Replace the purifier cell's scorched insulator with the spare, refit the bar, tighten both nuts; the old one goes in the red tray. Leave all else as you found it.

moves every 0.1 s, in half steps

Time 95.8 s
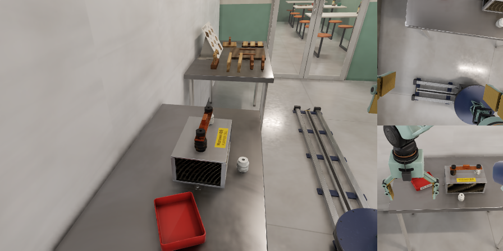C530 R591563338500600500523500597176e674412390

hold
R490500509
R472500523
R446500546
R424500565
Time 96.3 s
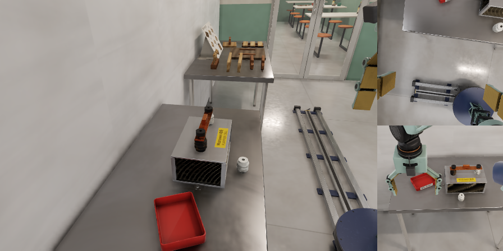C530 R584562344500600500523500597176e671413392

R408502578
R401502584
R401502586
R401500586
R399500585
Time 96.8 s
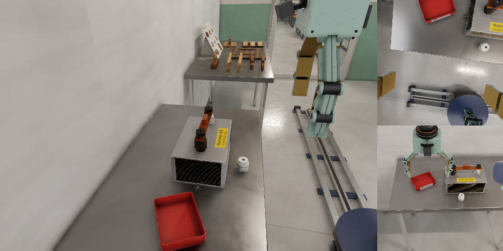C530 R559563365502600499523501597176e656418400

R399500585
R399502585
R401502586
R401502584
R399500585
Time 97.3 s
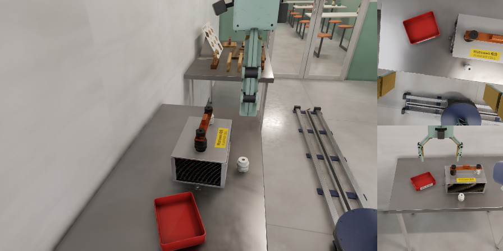C530 R533563387502600499523501597176e639428408

R399500585
R399502585
R402502582
R403502580
R418502569
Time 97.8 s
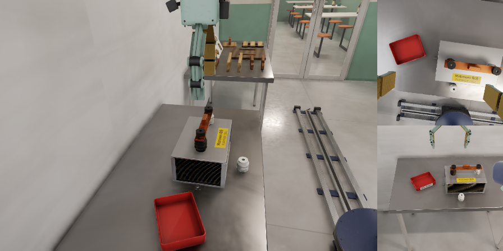C530 R511562406502600499523501597176e621441418

R438502549
R466500528
R486500509
hold
hold
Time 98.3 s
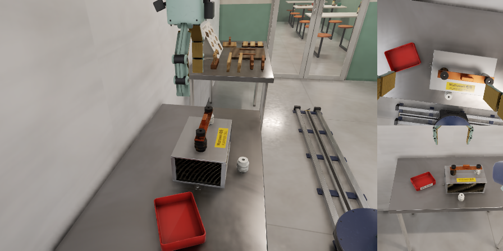C530 R502563413501600499523500597176e615447421

hold
hold
R506516502500530500460
R510532506500560500460
R512544507500578500460
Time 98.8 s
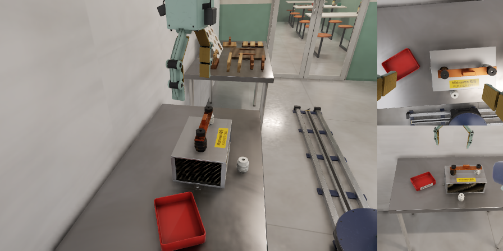C530 R503567414500600500549500587166e615447421

R512544507500582500460
R512546507500586500460
R510548506500586500460
R513548505500586500460
R511548504500586500460
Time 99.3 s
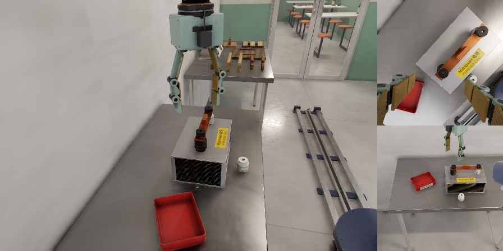C530 R506579416500600500596500529101e614448422

R509548505500586500460
R507548505500586500460
R505548504502584501469
R506548502502584501500
R504548500500584500500
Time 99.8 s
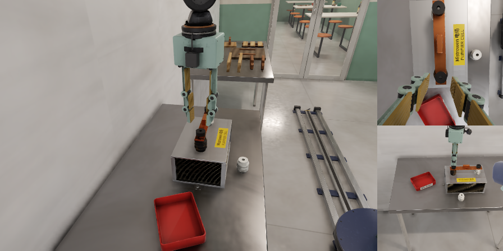C530 R508590416500600500592500461048e612451422

R502546501500578500500
R502538501500550500500
R500534500500520500500
R500528500
R500524500499498502470
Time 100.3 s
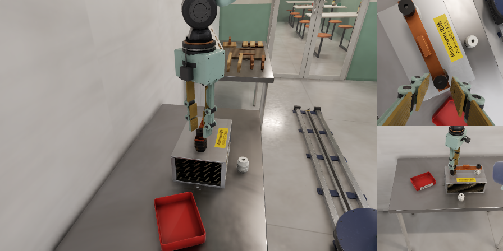C530 R508600417501600500571500430048e608455422

hold
R500504500
hold
hold
hold
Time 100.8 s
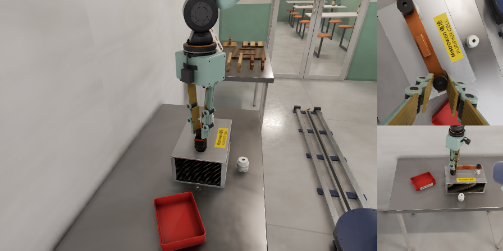C530 R508602417500600500572500430030e608455422

hold
hold
R500500500500466500500
R500500500500432500500
R500500500500416500500
R500500500500416500500
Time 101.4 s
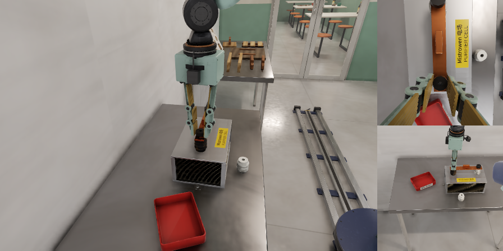C530 R508602417500600500592500462030e608455422

R500500500500416500500
R499500502500414500500
R497500501500414500500
R497500501500416500500
R498500499500416500500
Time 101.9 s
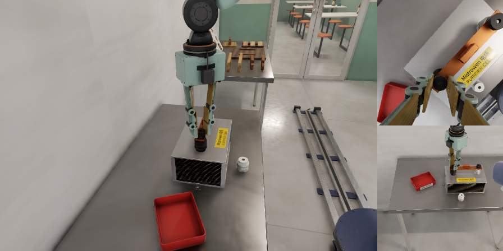C530 R508602417500600500590500543030e608455422

R498500499500416500500
R497500501500414500500
R497500501500414500500
R497500501500414500500
R498500499500416500500
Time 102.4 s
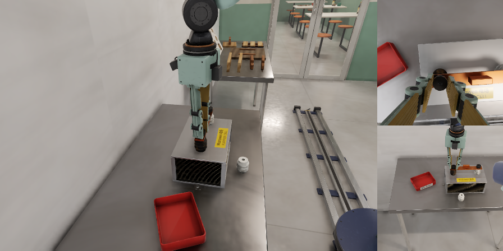C530 R508602417500600500535500594030e608455422

R498500499500416500500
R497500501500416500500
R497500501500416500500
R497500501500414500500
R498500499499414502500
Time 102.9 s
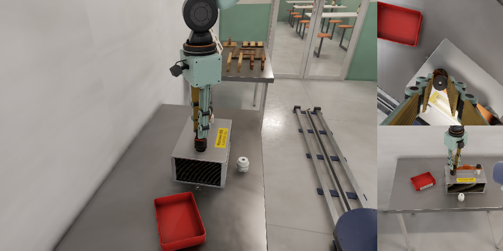C530 R508602417500600500461500592030e608455422

R498500499500414500500
R498500499498416499500
R498500499500416500500
R497500501497416501500
R498500499498414499500
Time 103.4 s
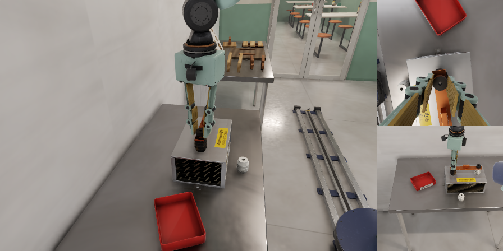C530 R508602417500600500409500540030e608455422

R498500499500414500500
R498500499500414500500
R498500499500416500500
R498500499500416500500
R498500499500414500500
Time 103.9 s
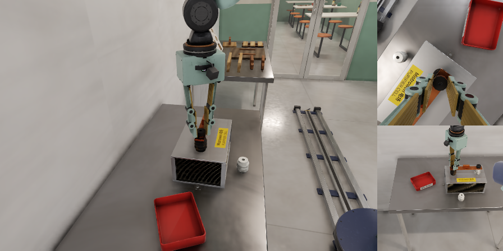C530 R508602417500600500406500466030e608455422

R498500499500414500500
R498500499500416500500
R498500499500416500500
R498500499500414500500
R500500500500424500500
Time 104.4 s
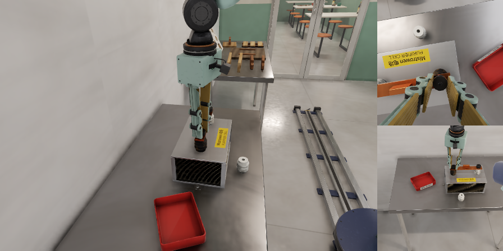C530 R508602417500600500456500410030e608455422

R500500500500456500500
hold
hold
R500500500500498500512
hold
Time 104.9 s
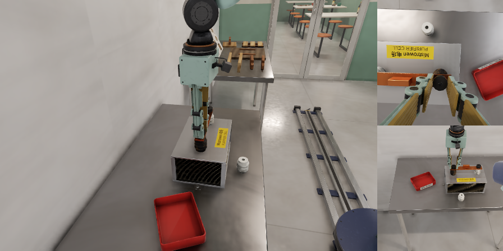C530 R508602417500600500468500405036e608455422

R500500500500512500500
R502498501500532500500
R502498501500558500500
R500500500500576500500
R500502500500584500500
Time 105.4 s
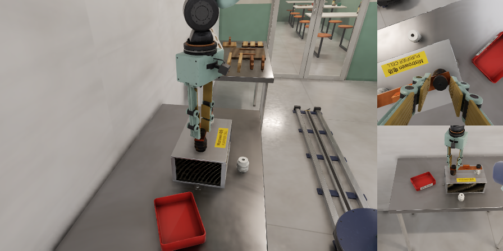C530 R508602417500600500430500428043e608455422

R500500500500586500500
R500498500500586500500
R500500500500586500500
R500502500500586500500
R500500500500586500500
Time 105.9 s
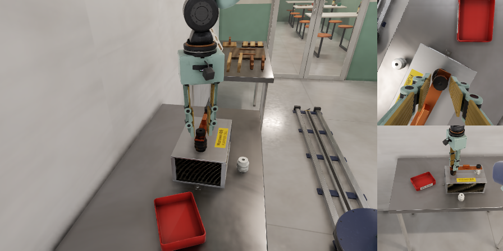C530 R508602417500600500400500497042e608455422

R500498500500586500500
R500500500500584500500
R501500498500586500500
R500500500500586500500
R500500500500586500500
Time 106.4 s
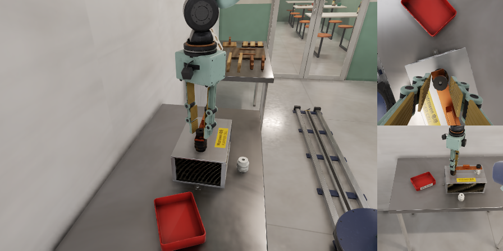C530 R508602417500600500421500562042e608455422

R500500500500586500500
R500500500500586500500
R500500500500584500500
R500500500500586500500
R500500500500586500500
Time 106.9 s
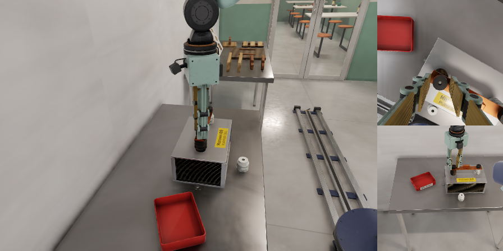C530 R508602417500600500494500600042e608454422

R500500500500586500500
R500500500500584500500
R500500500500586500500
R500500500500586500500
R500500500500586500500
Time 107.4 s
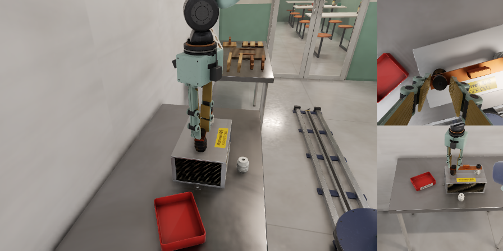C530 R508602417500600500565500576042e608455422

R500500500500586500500
R500500500500586500500
R500500500500584500500
R500500500500584500500
R500500500500586500500
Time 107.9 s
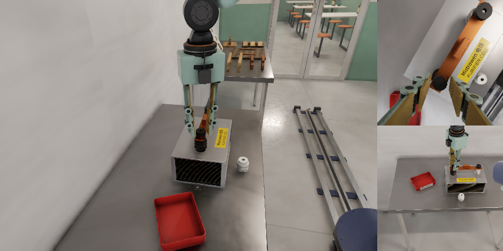C530 R508602417500600500600500509042e608455422

R500500500500586500500
R500500500500586500500
R500500500500586500500
R500500500500586500500
R500500500500568500476
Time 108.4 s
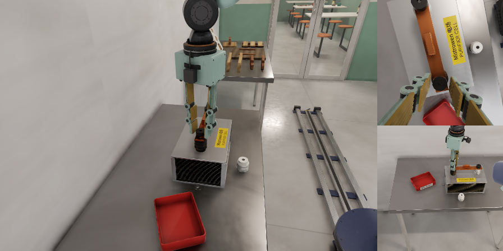C530 R508602417500600500578500437042e608455422

R500500500500538500500
R500500500500494500500
R500500500500450500500
R501500498500424500500
R501500498500414500500
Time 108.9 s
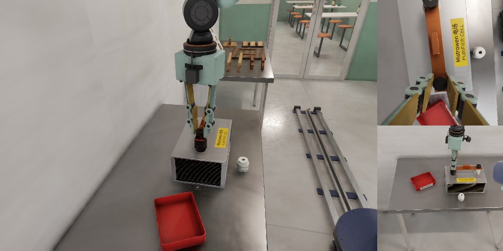C530 R508602417500600500589500454030e608455422

R501500498500414500500
R501500498500414500500
R501500498500414500500
R501500498500414500500
R501500498500414500500
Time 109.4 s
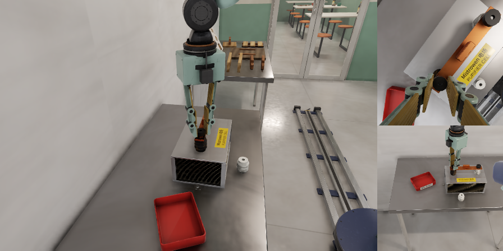C530 R508602417500600500593500535030e608455422

R501500498500414500500
R503500499498414499500
R503500499498414499500
R503500499500414500500
R503500499500414500500
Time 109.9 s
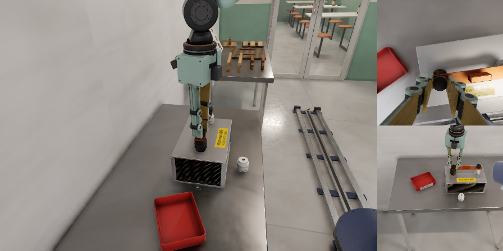C530 R508601417500600500543500591030e608455422

R503500499500416500500
R503500499499416497500
R503500499499414497500
R503500499500414500500
R503500499500416500500
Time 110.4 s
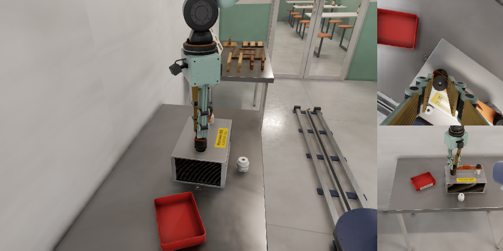C530 R508601417500600500476500597030e608455422

R502500501500414500500
R502500501501414498500
R502500501501416498500
R502500501501416498500
R502500501500416500500
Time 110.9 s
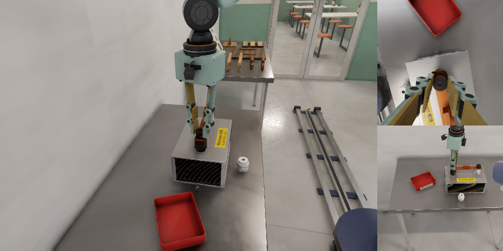C530 R508601416500600500416500554030e608455422

R502500501500414500500
R502500501500414500500
R502500501501416498500
R501500503501416498500
R501500503500414500500
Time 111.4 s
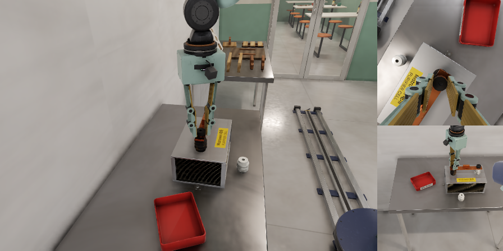C530 R508601416500600500402500481030e609454422

R501500503500414500500
R500500500501416498500
R500500500500416500500
R500500500500414500500
R499500502500416500500
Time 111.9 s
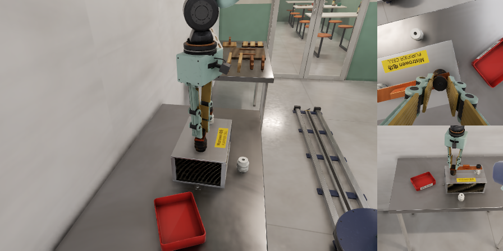C530 R508601416500600500449500414030e608455422

R499500502500440500500
R499500502500472500500
hold
R500500500
R500500500500500500512
hold
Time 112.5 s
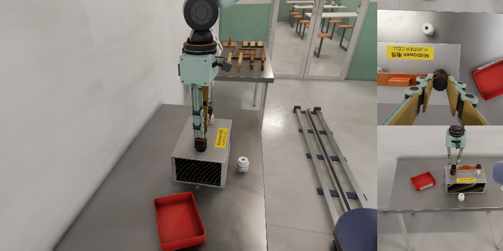C530 R508601417500600500467500406030e608455422

R500500500500498500500
R500500500500508500500
R500500500500524500500
R500500500500550500500
R500500500500570500500
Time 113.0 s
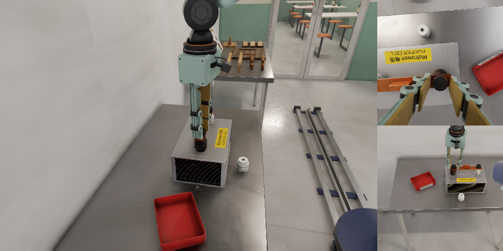C530 R508601417500600500452500412042e608455422

R500500500500582500500
R500500500500586500500
R500500500500586500500
R500500500500586500500
R500500500500586500500
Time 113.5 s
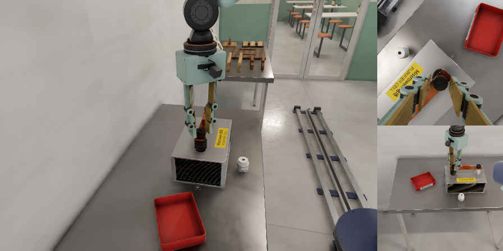C530 R508601417500600500407500462042e608454422

R500500500500586500500
R500500500500586500500
R500500500500586500500
R500500500501586498500
R500500500501586498500
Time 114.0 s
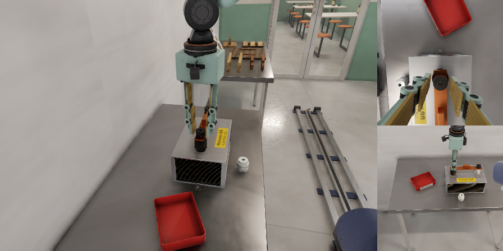C530 R508601417500600500410500545042e608454422

R498500499500586500500
R500500500502586501500
R500500500500586500500
R500500500500586500500
R500500500500586500500
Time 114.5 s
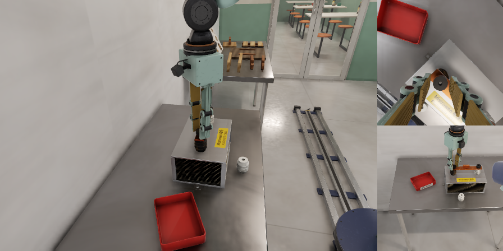C530 R508601417500600500467500594042e608455422

R500500500500586500500
R500500500500586500500
R500500500500584500500
R500500500500584500500
R500500500500586500500
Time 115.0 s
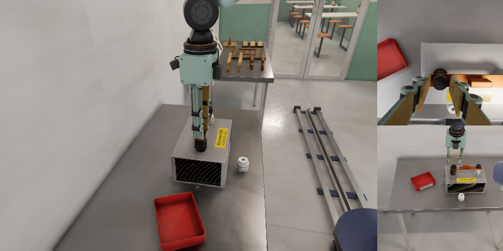C530 R508601417500600500542500591042e608455422

R500500500500586500500
R500498500500586500500
R500500500500586500500
R500500500500586500500
R500500500500586500500
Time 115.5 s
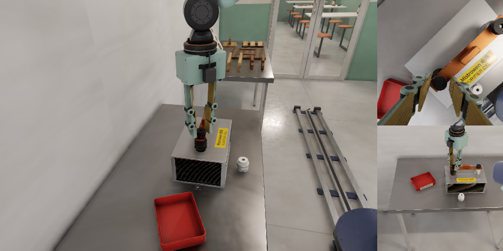C530 R508601417500600500590500543042e609454422

R500502500500584500500
R500500500500586500500
R500500500500586500500
R500500500500586500500
R500500500500586500500
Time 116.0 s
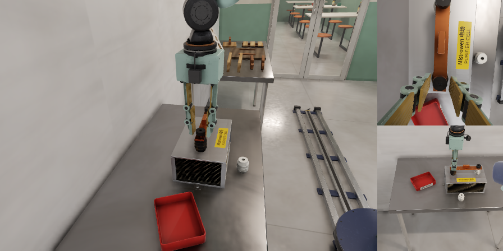C530 R508601417500600500592500461042e608455422

R500500500500576500476
R500500500500546500500
R500500500500508500500
R500500500500464500500
R500498500500430500500
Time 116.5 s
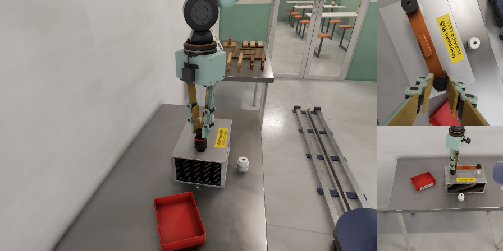C530 R508601417500600500579500438030e608455422

R500498500500416500500
R501498498500414500500
R501498498500414500500
R501498498500414500500
R500498500500414500500
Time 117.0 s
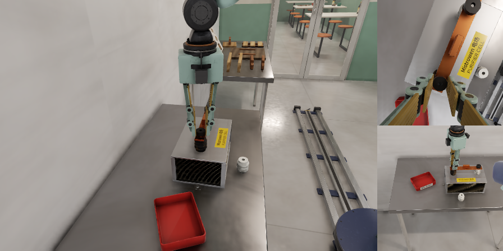C530 R508601417500600500600500502030e608455422

R500498500500416500500
R501498498500416500500
R501498498500416500500
R503498499500414500500
R502498501500416500500
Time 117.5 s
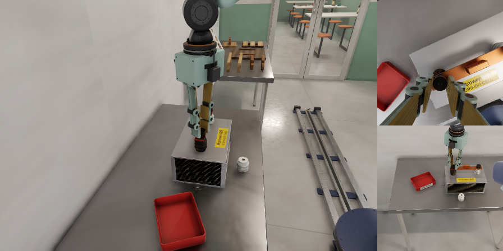C530 R508601417500600500571500570030e608455422

R502498501500416500500
R502498501500414500500
R503498499500414500500
R503498499501416498500
R502498501501416498500
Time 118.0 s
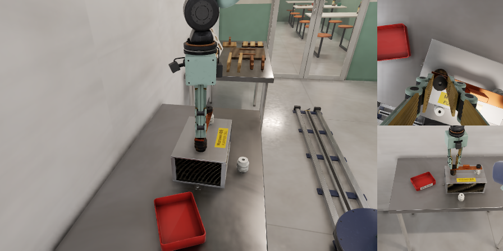C530 R508601417500600500503500600030e609454422

R502498501500414500500
R502498501500416500500
R502498501500416500500
R502500501501416498500
R502498501501414498500
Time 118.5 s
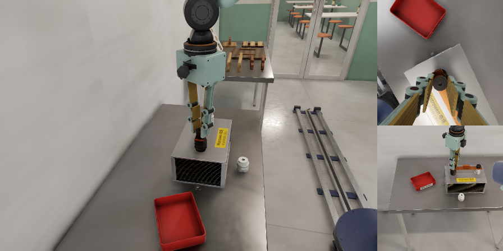C530 R508601417500600500428500569030e609454422

R502498501501414498500
R502498501500414500500
R502498501500416500500
R502498501500416500500
R502498501500416500500
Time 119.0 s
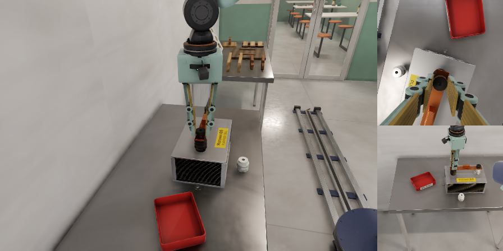C530 R508601416500600500400500508030e609454422

R502498501500416500500
R500498500501414498500
R500500500501414498500
R500500500500414500500
R502500501500416500500
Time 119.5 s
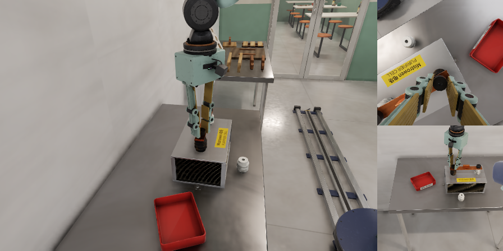C530 R508601417500600500423500436030e609454422

R500500500500416500500
R500500500500430500500
R500500500500462500500
hold
hold
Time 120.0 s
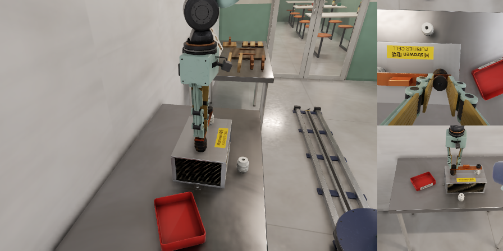C530 R508601417500600500467500406030e609454422

R500500500500498500513
hold
R500500500500512500500
R500498500500532500500
R500498500500558500500
